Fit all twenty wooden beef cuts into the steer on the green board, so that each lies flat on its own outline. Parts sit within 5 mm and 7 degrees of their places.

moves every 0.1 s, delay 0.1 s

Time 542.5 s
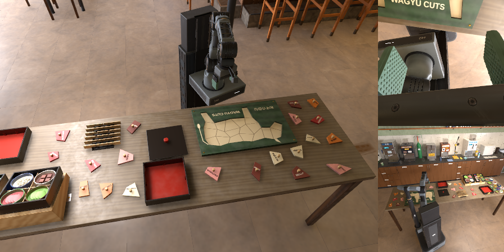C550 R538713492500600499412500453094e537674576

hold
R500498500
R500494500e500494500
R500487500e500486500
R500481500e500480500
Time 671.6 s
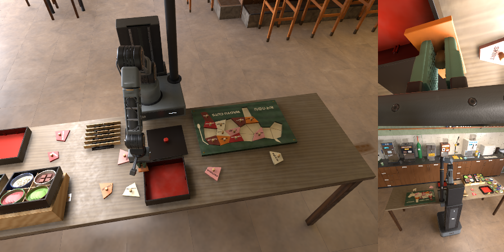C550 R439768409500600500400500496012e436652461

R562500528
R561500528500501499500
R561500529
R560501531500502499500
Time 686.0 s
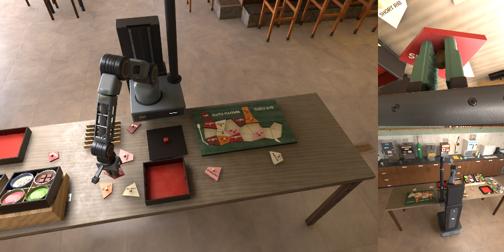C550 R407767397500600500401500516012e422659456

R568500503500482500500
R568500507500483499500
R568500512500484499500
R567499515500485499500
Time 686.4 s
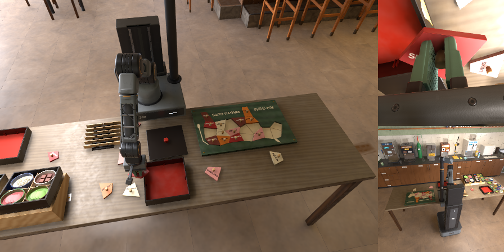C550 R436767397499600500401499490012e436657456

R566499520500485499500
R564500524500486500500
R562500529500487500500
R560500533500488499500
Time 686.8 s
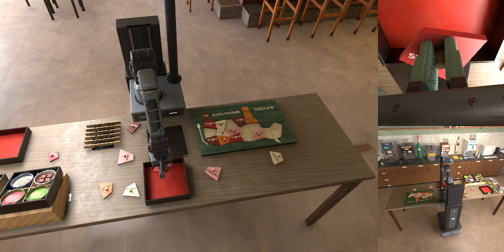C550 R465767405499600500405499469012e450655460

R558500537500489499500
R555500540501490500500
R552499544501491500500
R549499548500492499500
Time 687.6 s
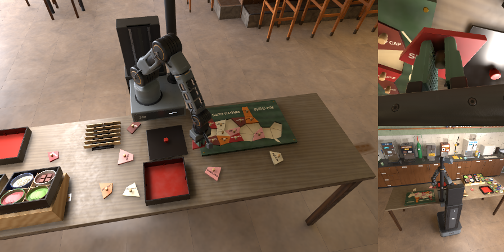C550 R510767442499600499418499443012e472651478

R526508557501496499500
R520516550500497500500
R514526537
R508532524501499500500
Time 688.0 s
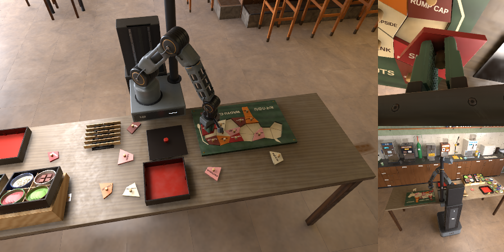C550 R522771466500600499422499438012e480651489

R503529511
R500521503
R499511500
hold
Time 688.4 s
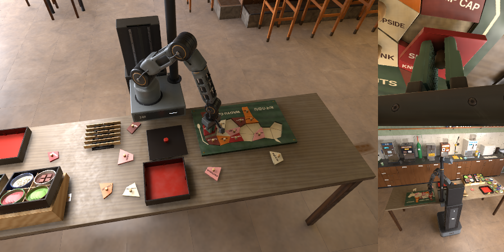C550 R524782472500600500422500437012e488658489

hold
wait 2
R500500500
R502501499499501501500
R503503498499501503500
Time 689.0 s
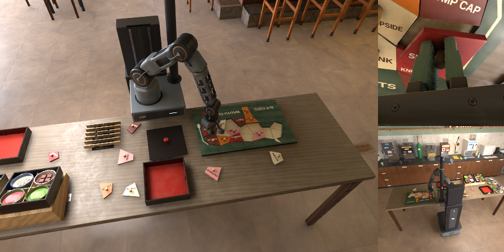C550 R524783472500600500422500437012e489658489

R502505498499501503500
R501506499
R500505501
R501503501
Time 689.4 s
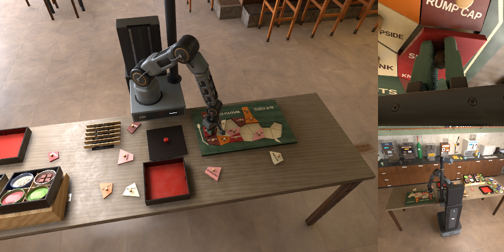C550 R525785472497600499421497438012e491660488

R504502501
R504501500500500499500
R502501500501500497500
R500502500501500496500
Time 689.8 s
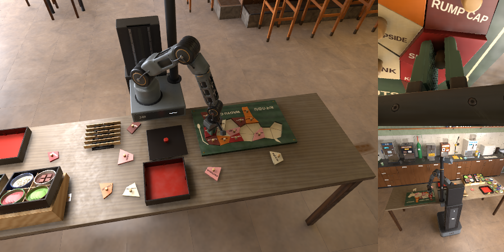C550 R526786472497600499421497438012e492661488

R500502500
R499503500
R499503500
R499502500
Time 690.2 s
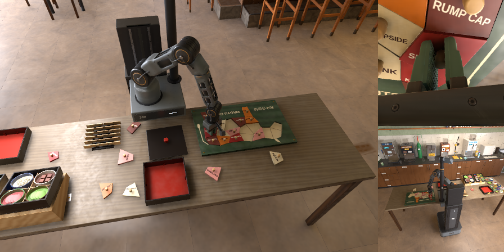C550 R526787472501600500421500438012e491662488

R499501500
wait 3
R500499500500500500510
R500499500500500500508
hold
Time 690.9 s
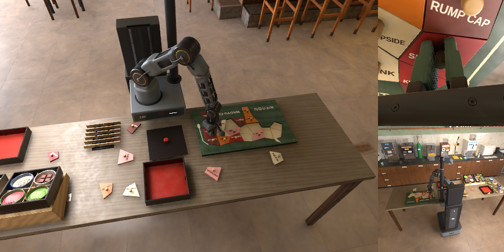C550 R526788472501600500421500438012e492662488

hold
hold
hold
R500498500500500500511
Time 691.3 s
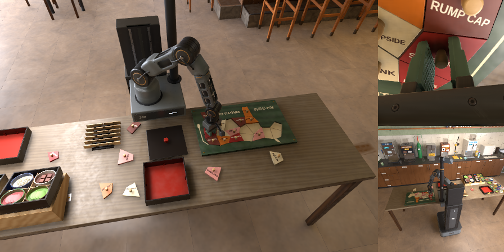C550 R526788472501600500421500438020e492662488

R500489499
R499478498
R494470491
R487468481
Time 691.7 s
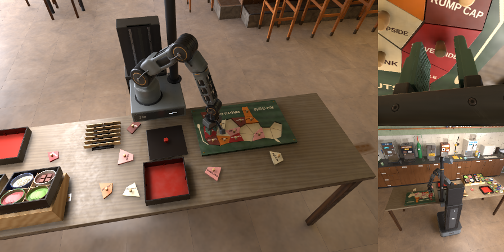C550 R525782471501600500421500438031e489659489

R476474467
R466482457500501500500
R457491453
R452496453500501500500
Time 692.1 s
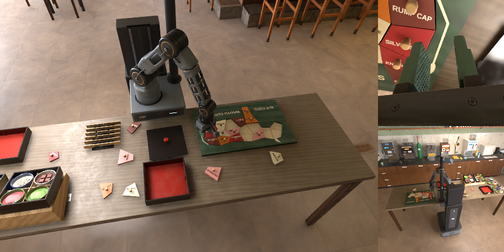C550 R514772456501600500421501439031e478651485

R448499456500502501500
R445500460
R441501465499502500500
R439501470499502500500
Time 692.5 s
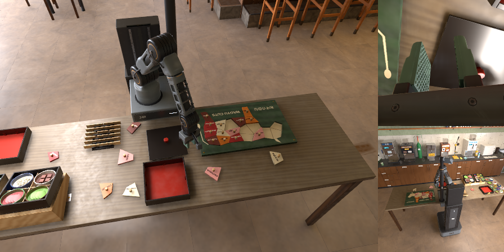C550 R491771439501600500420501441031e466649475

R437500475500503501500
R435500479500503501500
R433501485500503501500
R432501491
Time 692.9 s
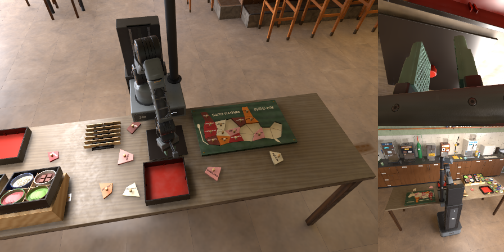C550 R464771429501600500417501444031e452648469

R432501496500502501500
R432500502500502501500
R432500508500502500500
R434501513499502500500
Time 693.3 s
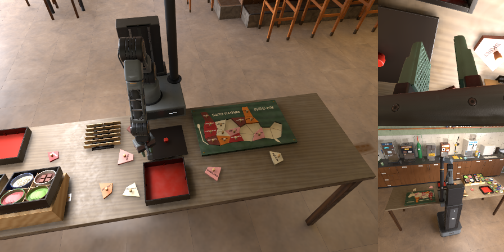C550 R436771428501600500416501447031e437647468

R437505518
R443510521500501501500
R457519520
R471525515500501501500
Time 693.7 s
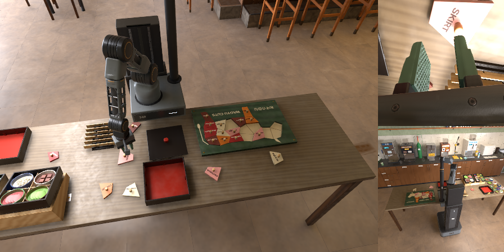C550 R410774436501600500414501448031e423647470

R485525508
R494519503
R498511501
hold
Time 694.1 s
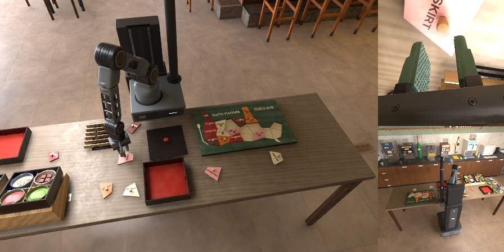C550 R404783439500600500414500449031e415652465

hold
hold
R504503490
R507507481501500500490
R505513484
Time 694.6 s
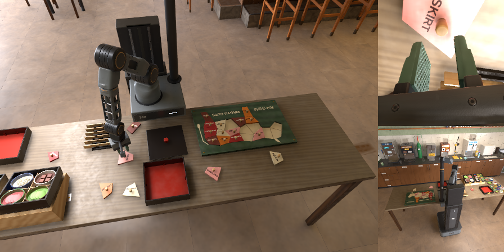C550 R405784438500600500414500449031e415654463

R502517494
R500515500
R500509500499500500472
R500504500
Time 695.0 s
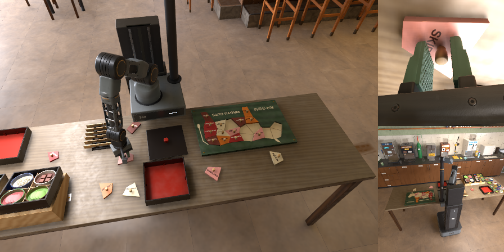C550 R406790434500600501414501449021e415659458

hold
hold
R500499501
R500489501
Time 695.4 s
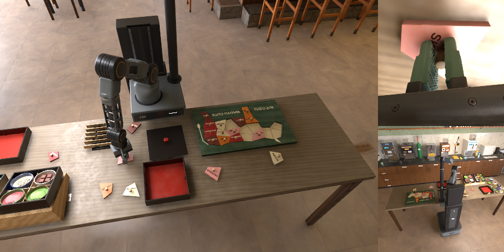C550 R406791434500600500414500449012e415660457

R501476500500498500500
R508463500500492500500
R518456502500486500500
R534461504500482500500
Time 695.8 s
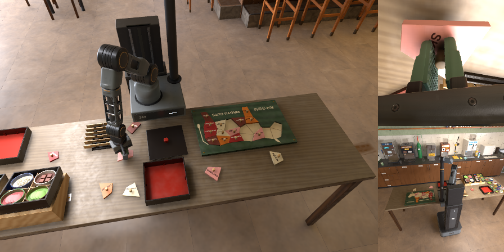C550 R408779434500600500418500442012e418653463

R548471505501481500500
R559483507501481500500
R565492509500481500500
R567498512500480499500
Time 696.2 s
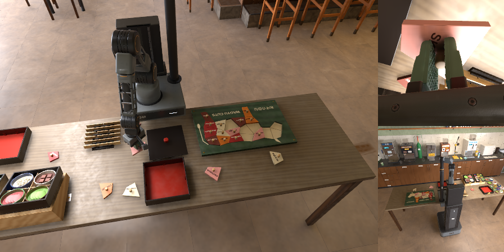C550 R430768436499600500437500422012e431643474

R567500513500480499500
R567501514500481499500
R568501515500481499500
R567501517501481499500
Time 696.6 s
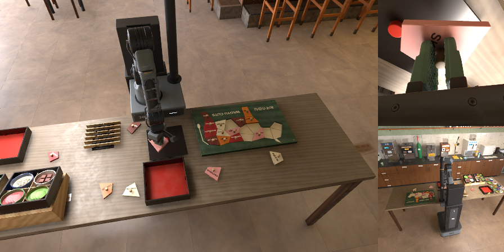C550 R458768442499600500462499408012e445642477

R566501519501481499500
R566501521500480499500
R566500522500480499500
R565500523501481499500
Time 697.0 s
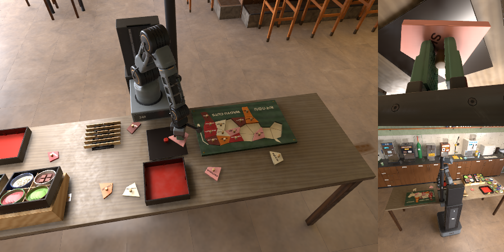C550 R486768450499600500490499401012e459643481

R564501525501481499500
R564501527500481499500
R563501529500481499500
R562501531501481500500
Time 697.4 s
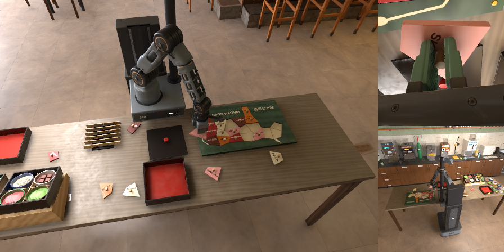C550 R513768461500600500517500402012e472647486

R561501532501480500500
R561502534500480499500
R559503536500481499500
R553510534501481499500
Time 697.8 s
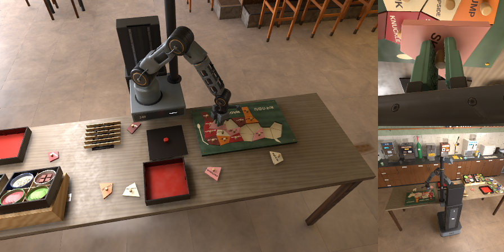C550 R538768474500600500544500410012e485653493

R546518531501481500500
R533528523500482500500
R521533515500484499500
R510530507501490499500
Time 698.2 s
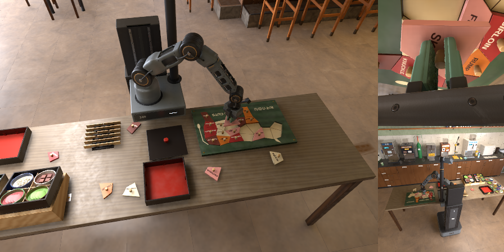C550 R555776486499600500567500425012e497664499

R504522502500495499500
R501511500
R499504500500500500500
R499500500
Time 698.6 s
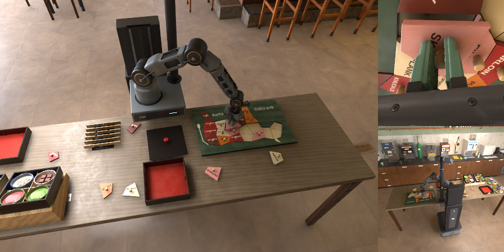C550 R557784487500600500572500430012e502671499

hold
hold
R500499501497500499500
R499499503493500498500
R499499504491500498500
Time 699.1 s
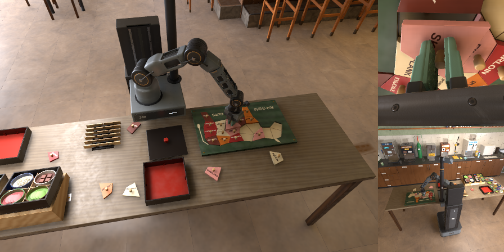C550 R557784487500600499571499430012e502670499

R500501503
R500504501498500500500
R500506500
R500505501
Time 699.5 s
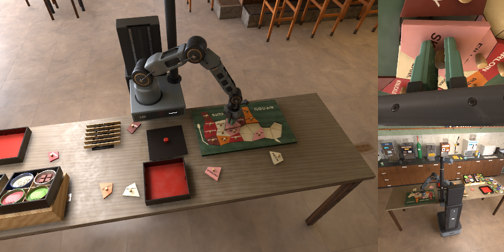C550 R557784488502600490571492430012e502670502

R499502503
R499502503503499500500
R499503501507499501500
R500504499509500501500
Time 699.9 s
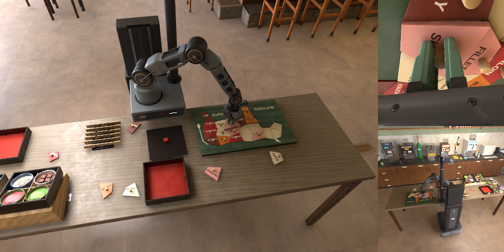C550 R557786489502600492572493431012e502671502

R500503499506500501500
hold
R500501499
R500502499
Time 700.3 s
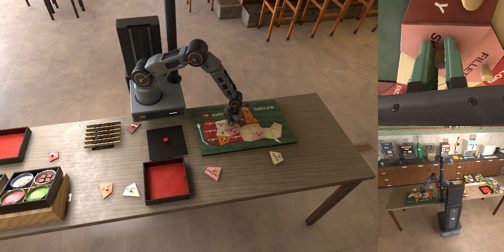C550 R557787489501600500572500431012e503672500

hold
R500501500
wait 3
R500499500500500500510
R500499500500500500509
hold
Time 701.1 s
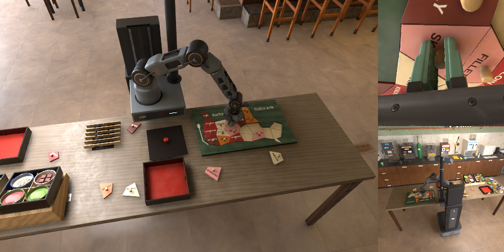C550 R557788489500600500572500431012e503673499

hold
hold
hold
R500498500500500500511
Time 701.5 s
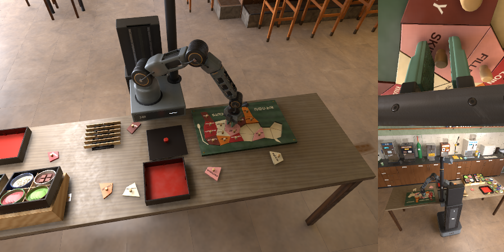C550 R557788489500600500572500431021e503673499

R499488500
R497477499
R490469493
R479468486500501500500
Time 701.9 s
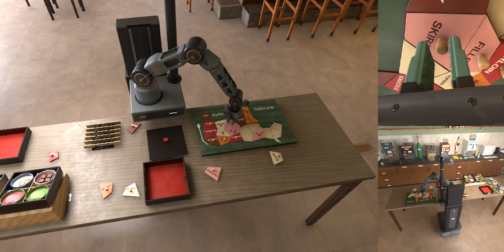C550 R556781488501600500572500431024e501669500

R463474476500502500500
R449482469
R442491466500502500500
R439497466500503500500
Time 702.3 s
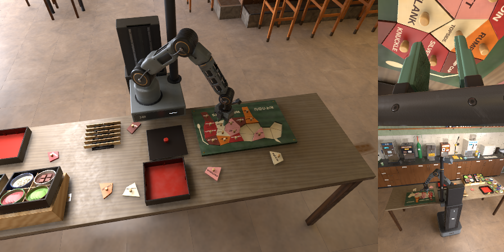C550 R539771478501600500571499429032e490657496

R438500466500503501500
R437500467500503501500
R436500469500504501500
R436500471500505500500
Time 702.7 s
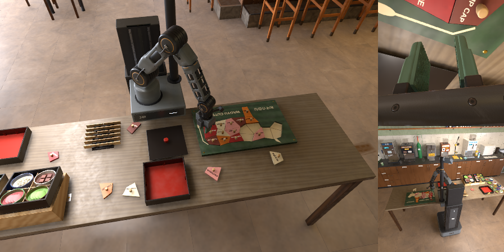C550 R512771464501600500567500426032e477649488

R435501472500505500500
R435501473499505501500
R434500475499506501500
R434500476500507501500
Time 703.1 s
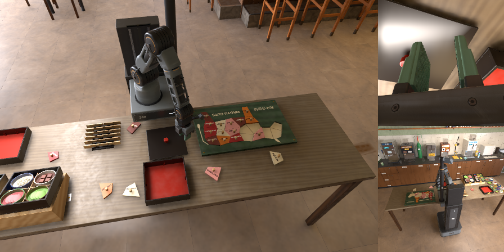C550 R485771452501600500561500421032e464645481

R433500477500507501500
R432501479500507501500
R431501481500508501500
R431500482499509501500
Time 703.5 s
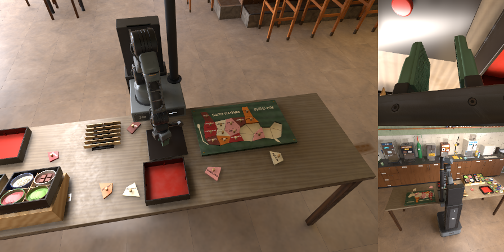C550 R456771443501600501553500415032e449643476

R432500483499509501500
R431501484500509501500
R430501486500509501500
R429501488500509501500
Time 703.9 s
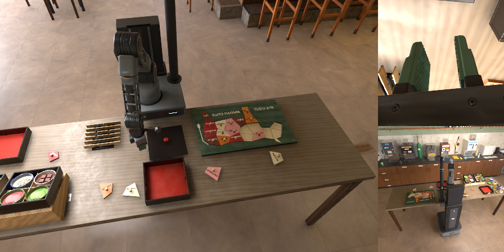C550 R427771437501600500541500409032e433644472

R429500490500509501500
R429500491500509501500
R428501493500508501500
R428501495500507501500
